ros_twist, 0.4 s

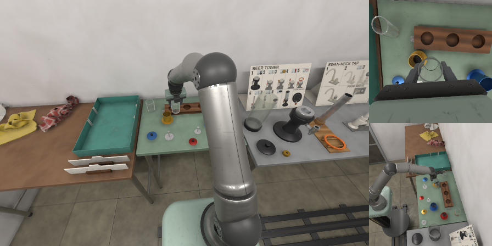R 657 137 144, 25 4 -97, 15 -99 0, 54. Base. Camera 9 143 724, 64 -6 -76, -9 -100 0

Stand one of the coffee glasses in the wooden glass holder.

twist: {linear: {x: 0.184, y: 0.046, z: -0.024}, angular: {x: 0.00, y: -0.01, z: 0.00}}
gripper: {position: 0.045}
cmd_vel: {linear: {x: 0.000, y: 0.000}, angular: {z: 0.000}}
